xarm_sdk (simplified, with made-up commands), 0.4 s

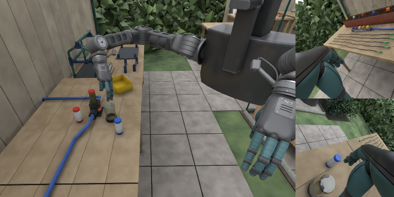R 470 -404 168, 14 -5 -99, 29 96 -1, 96, tips 15 -10 123, 24 103 125, 7 105 126, -10 40 66. L 448 215 283, 11 -7 -99, -97 -24 -9, 96, tips 15 12 123, 21 -106 124, 4 -106 125, -13 -107 122. Camera 801 244 614, -56 -60 -57, -73 69 -1
right.set_servo_cartesian([469.5, -403.6, 168.2, -179.6, 8.7, 163.2])
right.set_gripper_position(850)
right.move_thumb(15.5, -10.3, 123.3)
right.move_index(24.1, 102.8, 125.3)
right.move_middle(6.8, 104.6, 125.8)
right.move_ring(-10.0, 40.1, 65.9)
left.set_servo_cartesian([447.9, 214.9, 283.1, -174.9, -5.3, -76.3])
left.set_gripper_position(850)
left.move_thumb(15.1, 12.0, 123.1)
left.move_index(21.1, -105.6, 124.2)
left.move_middle(4.0, -106.2, 125.3)
left.move_ring(-12.5, -106.9, 121.5)

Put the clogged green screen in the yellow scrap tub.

right.set_servo_cartesian([475.8, -473.8, 183.1, -179.7, 20.6, 153.2])
right.move_thumb(15.4, -10.4, 123.3)
right.move_index(24.3, 104.6, 125.1)
right.move_middle(6.7, 105.5, 125.5)
right.move_ring(-10.0, 40.2, 65.2)
left.set_servo_cartesian([448.4, 214.9, 283.3, -174.8, -5.3, -76.2])
